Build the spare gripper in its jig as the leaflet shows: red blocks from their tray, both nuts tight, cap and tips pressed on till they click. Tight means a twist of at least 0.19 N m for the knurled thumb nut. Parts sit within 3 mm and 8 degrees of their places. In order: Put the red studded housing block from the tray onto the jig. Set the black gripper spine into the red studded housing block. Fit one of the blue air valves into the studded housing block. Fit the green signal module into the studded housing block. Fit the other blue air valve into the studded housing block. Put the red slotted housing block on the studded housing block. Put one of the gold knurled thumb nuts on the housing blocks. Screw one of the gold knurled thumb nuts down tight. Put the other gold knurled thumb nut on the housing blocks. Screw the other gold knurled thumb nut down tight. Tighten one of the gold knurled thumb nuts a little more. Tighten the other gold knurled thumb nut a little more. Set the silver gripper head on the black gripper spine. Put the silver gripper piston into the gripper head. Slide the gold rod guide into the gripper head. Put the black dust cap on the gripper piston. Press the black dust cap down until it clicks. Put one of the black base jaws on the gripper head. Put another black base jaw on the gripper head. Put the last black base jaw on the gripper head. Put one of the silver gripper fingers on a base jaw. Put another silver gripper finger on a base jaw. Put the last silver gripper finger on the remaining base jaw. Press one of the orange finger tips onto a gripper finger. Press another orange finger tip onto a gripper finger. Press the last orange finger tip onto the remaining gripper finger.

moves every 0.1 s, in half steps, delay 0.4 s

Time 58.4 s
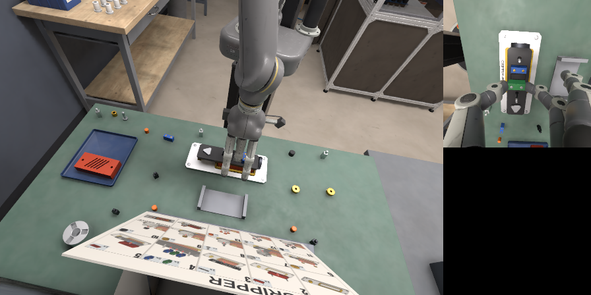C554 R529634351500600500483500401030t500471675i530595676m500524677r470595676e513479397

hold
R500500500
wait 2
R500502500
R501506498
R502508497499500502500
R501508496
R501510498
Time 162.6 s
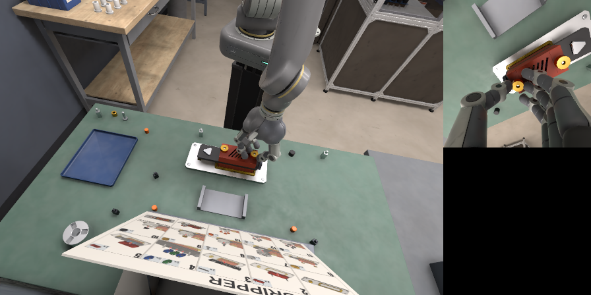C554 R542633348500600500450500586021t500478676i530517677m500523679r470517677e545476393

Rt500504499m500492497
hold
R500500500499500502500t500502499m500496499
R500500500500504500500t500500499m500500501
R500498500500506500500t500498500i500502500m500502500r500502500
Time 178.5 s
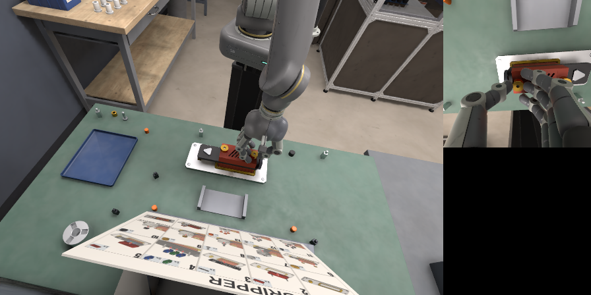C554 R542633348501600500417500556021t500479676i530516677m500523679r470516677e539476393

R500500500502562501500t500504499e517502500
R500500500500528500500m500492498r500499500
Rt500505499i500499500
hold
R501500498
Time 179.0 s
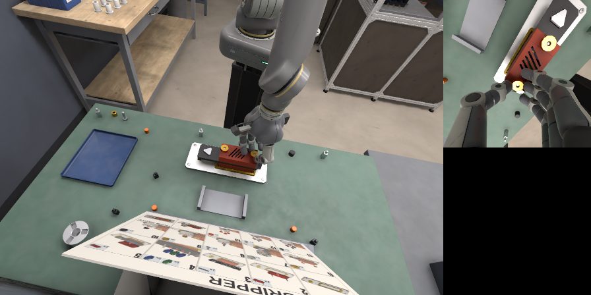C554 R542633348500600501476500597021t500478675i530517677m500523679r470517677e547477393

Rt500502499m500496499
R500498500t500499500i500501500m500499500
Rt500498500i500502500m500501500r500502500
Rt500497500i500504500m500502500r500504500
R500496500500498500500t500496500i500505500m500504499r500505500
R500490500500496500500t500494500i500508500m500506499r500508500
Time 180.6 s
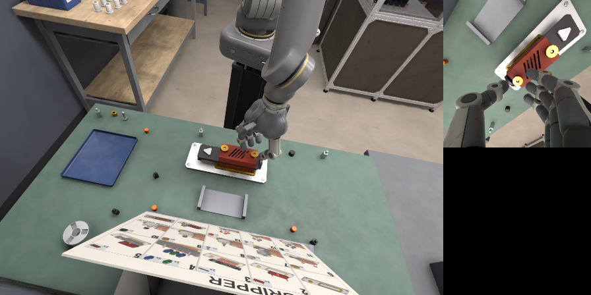C554 R542627348500600500428500569034t500471676i530527678m500528678r470526678e542473399

R500500500500408500500
R499500502500406500500e468502499
R499498502500406500500
R498498499500408500500
R500500500500408500500
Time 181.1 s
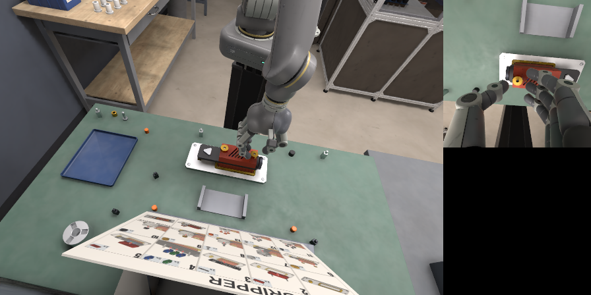C554 R542627348500600500401500487034t500471676i530527678m500528678r470527678e536473399

R500500500502408501500
R499500502502408501500
R500500500500408500500
R500500500501406498500
R500500500501406498500
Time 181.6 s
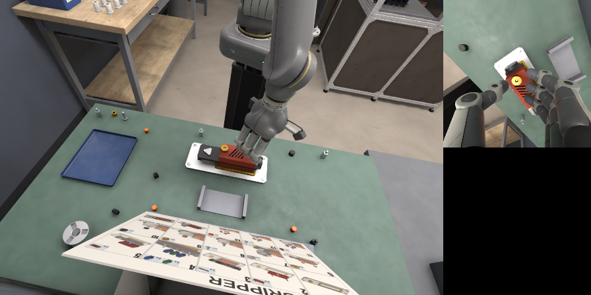C554 R542627348499600500449499414034t500471676i530527678m500528678r470527678e528474399

R500500500500408500500e464508501
R499500502500408500500
R499500502500408500500
R500500500500408500500
R500500500502406501500
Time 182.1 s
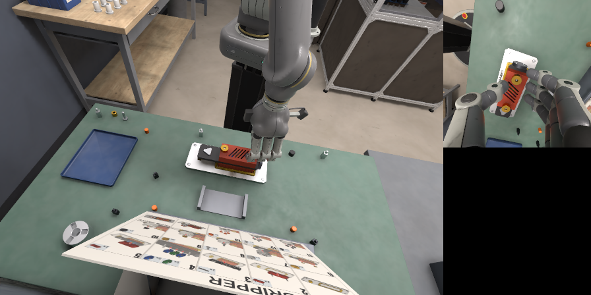C554 R542627348500600499535500406034t500471676i530527678m500528678r470527678e520475399

R500500500502406501500
R500500500500408500500
R500500500500408500500
R500498500500410500500
R500498500500414500500
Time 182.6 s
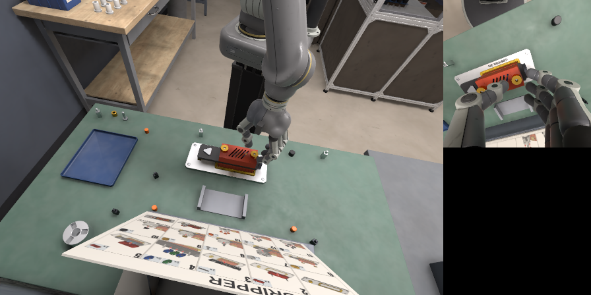C554 R542627348499600500592500461034t500471676i530527678m500528678r470527678e512478399

R500500500500426500500
R500500500500440500500e475514496
R500500500502454501500
R500500500500468500500
R502500501500482500500
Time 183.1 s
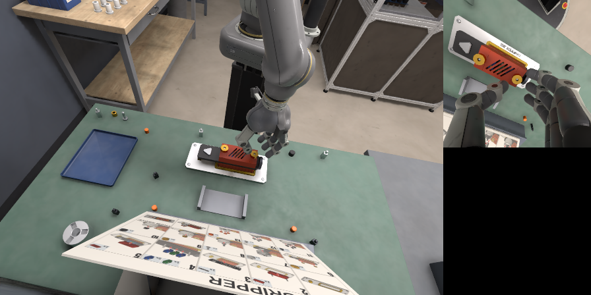C554 R542626348500600499590500544034t500471676i530527678m500528678r470527678e504481399

hold
hold
hold
Rt500497501i500506502m500503501r500505502
R500500500t500483505i500523504m500518504r500522504
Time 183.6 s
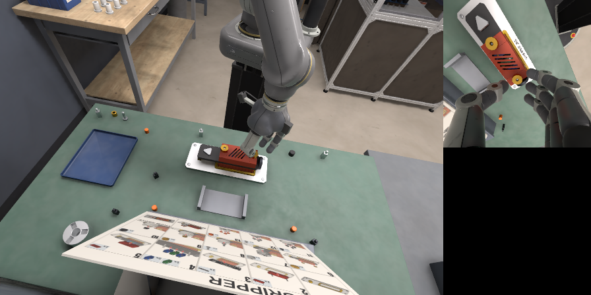C554 R542626348500600500571500571034t500471676i530527678m500528678r470527678e501483399

Rt500459506i500563499m500537505r500555502
Rt500444500i500577487m500554500r500582484
Rt500451496i500565480m500542497r500573476
Rt500470494m500529494
Ri500517489m500512496r500518487
Rt500494497i500510493r500507494
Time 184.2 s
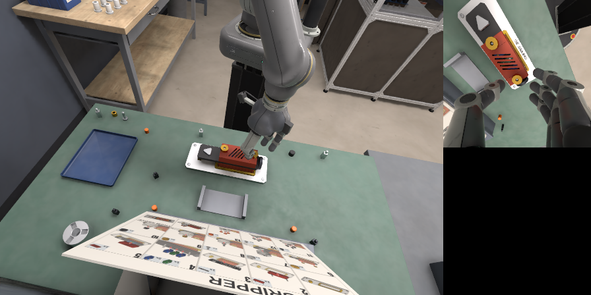C554 R542626348500600500571500570100t500438683i530581681m500562684r470578682e501483399

Ri500507495
Rt500494497m500501499
Rt500503501m500491503
Rt500513505
Rm500491503
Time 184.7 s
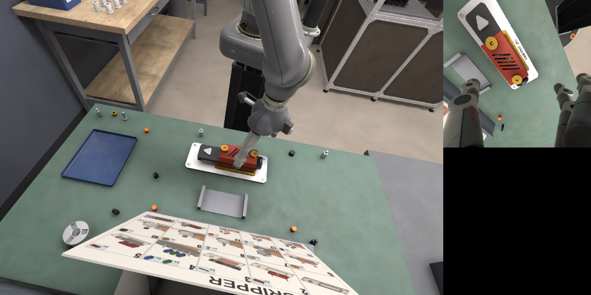C554 R542626348500600500571500570152t500409676i530621660m500590678r470624658e501483399

Rt500512505m500491503
Rt500508503m500491503
Rt500506502m500491503
Rt500503501m500491502
Rt500502500m500491502
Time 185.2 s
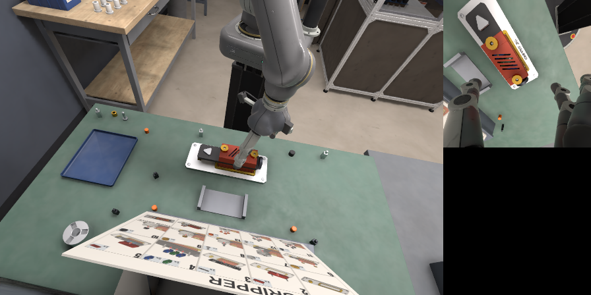C554 R542626348500600500571500570138t500418680i530622659m500580681r470624657e501483399

Rt500502500m500491501
Rt500502500m500491501
Rt500504501m500491501
Rt500504501m500492501
R500502500t500491494i500503498m500517493
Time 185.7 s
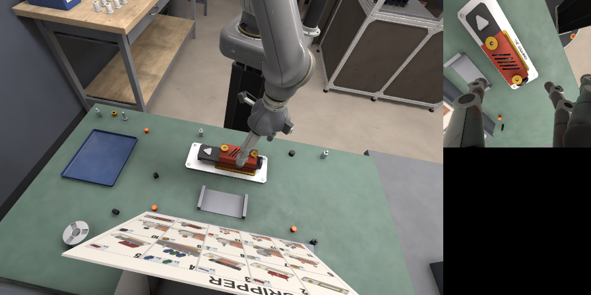C554 R542626348500600500571500570119t500424682i530622659m500566685r470624657e501483399

R500508500t500493493m500515492
R500512500t500495494m500513493
R500514500t500508497m500498497
R498516499t500516499m500491499
R500518500t500516499m500489500
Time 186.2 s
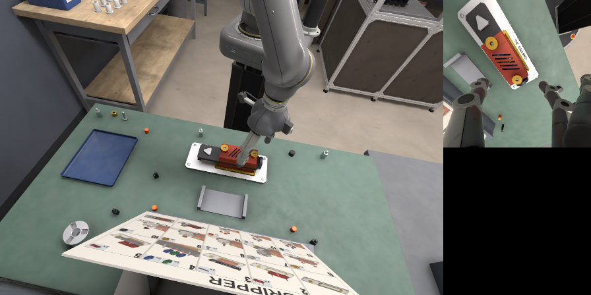C554 R542627348500600500571500570118t500424681i530624658m500565683r470624657e501483398

R500518500t500509499m500488500
R499516502m500488500
R500512500t500503500m500488500
R500508500t500505500m500488500
R500504500t500508500m500488500
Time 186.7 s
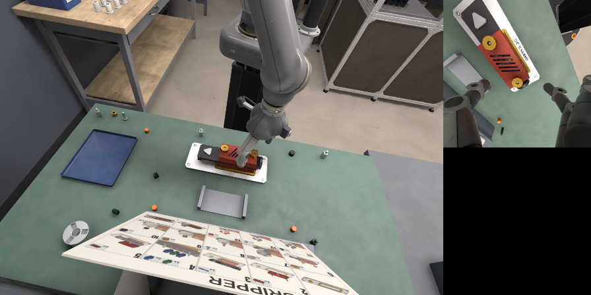C554 R542632348500600500571500570102t500436676i530625657m500561678r470624657e501486394

Rt500510500m500488500
Rt500510500m500488500
Rt500509500m500488500
Rt500511500m500488500
Rt500512500m500495500
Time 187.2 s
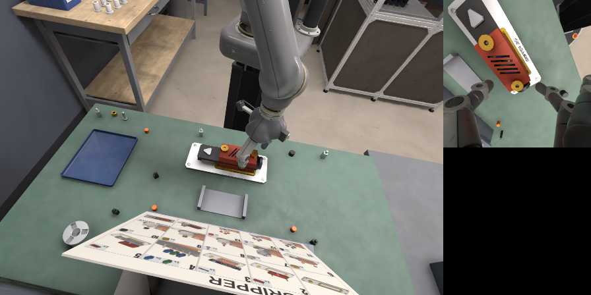C554 R542634348500600500571500570077t500443676i530625657m500543678r470624657e501487393

Rt500512500m500495500
Rt500512500m500497500
Rt500512500
Rt500503499i500499501m500494498r500499500
Rt500503500i500499500m500499500r500500499
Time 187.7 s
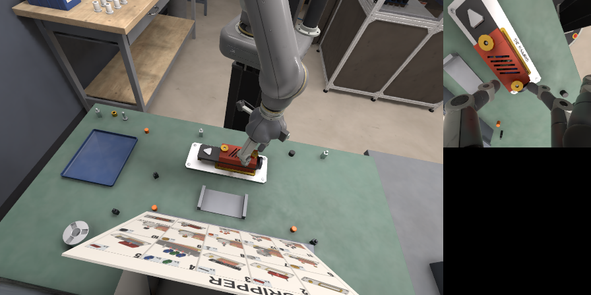C554 R542634348500600500571500570049t500458676i530625657m500530678r470624657e501487393

R500500500500494500500t500505500i500500499m500495500r500501499
R499500502500482500500t500505500i500501499
R499500502500480500500t500505500m500496500
Rt500505500m500495500
Rt500505500
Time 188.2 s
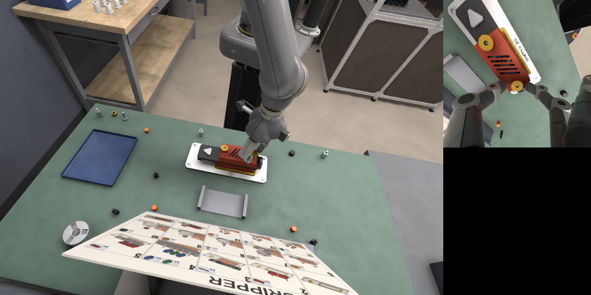C554 R542634348500600500570500571035t500467676i530623658m500525678r470624657e501487393

Rt500505500m500501500
Rt500505500m500501500
Rt500502500
Rt500508497i500497503m500485495r500497503
Rt500516493i500493506m500471488r500493506
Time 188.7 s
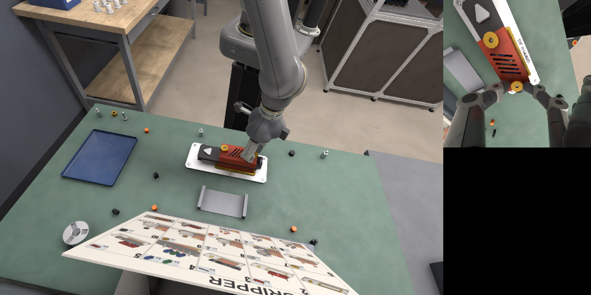C554 R542634349500600500563500577024t500475676i530625657m500522678r470625656e500487393

R500500500500508500500t500523489i500493506m500462481r500493506
R500500500500522500500i500493506m500464482r500492506
R500498500500530500500t500523490i500492506r500492506
R500498500500534500500i500492506r500492506
R500498500500534500500i500492506r500492505
R500498500500534500500i500492505r500492505
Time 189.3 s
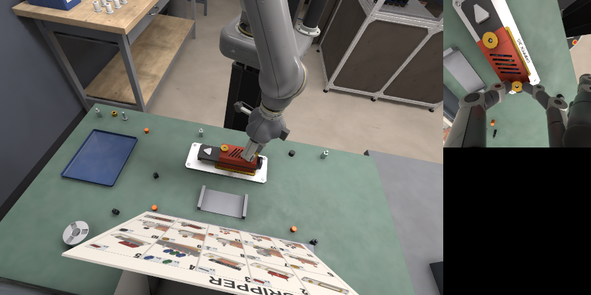C554 R542634349500600500567500574018t500478675i530619662m500519677r470619662e501487393

R500498500500534500500r500492505
R500498500500534500500i500497502r500492505
R500498500500534500500i500496502r500492505e506496502
R499498502499534502500
R499498502499534502500i500498501
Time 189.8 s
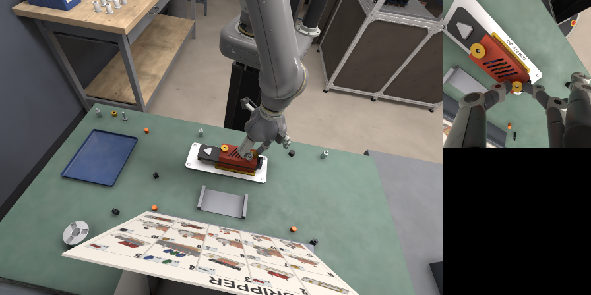C554 R542634348500600500587500549018t500478675i530607671m500519678r470607670e504485393

R500498500500534500500i500497501m500464482r500499500
R500500500500534500500
R500500500500534500500
R500498503500526500500i500496502r500498501
Ri500495502r500497501
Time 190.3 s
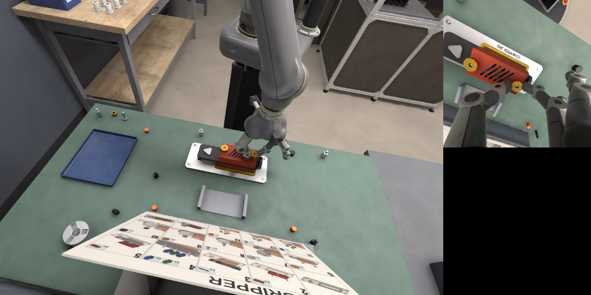C554 R542634349499600500598501518018t500478675i530603673m500519677r470598675e506484393

hold
hold
R500500500500502500500
hold
hold
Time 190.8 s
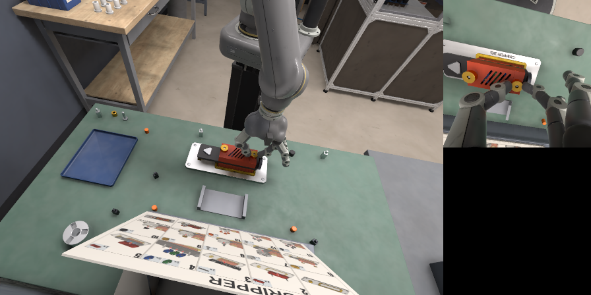C554 R542634348500600500600500497018t500478675i530596676m500519677r470596676e508483393

hold
R499498502500512500500
R499498502500522500500
R502498501500526500500
R500498500500528500500
R500500500500528500500
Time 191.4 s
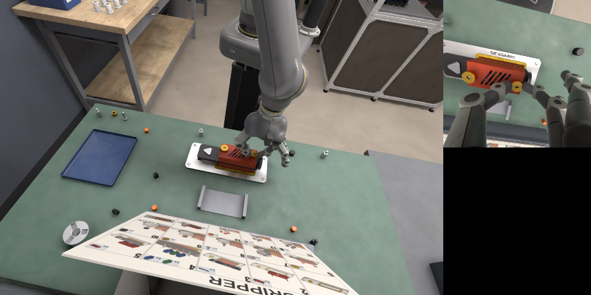C554 R542634348500600500600500496018t500478675i530595676m500519677r470595676e508483393

R500500500500524500500
R502498501500514500500
hold
hold
R500500500500502500500
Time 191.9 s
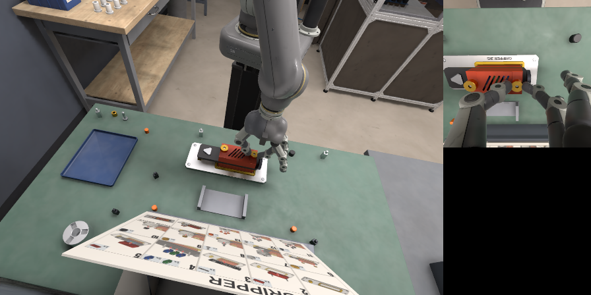C554 R542634348500600500596500472018t500478675i530595676m500519677r470595676e511482393

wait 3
R500498503500512500500
R500498503500520500500
R500500500500522500500
R500500500500522500500
Re500498503
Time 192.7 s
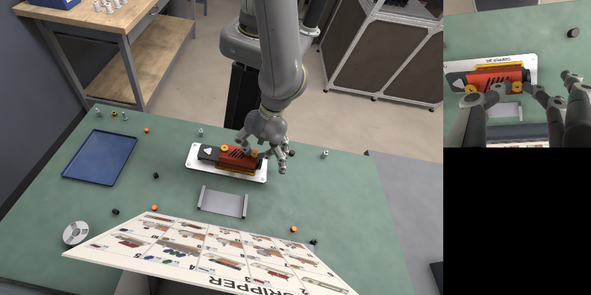C554 R542634348500600500595500467018t500478675i530595676m500519678r470595676e511482393

R500498503500506500500
hold
R500500500
hold
hold
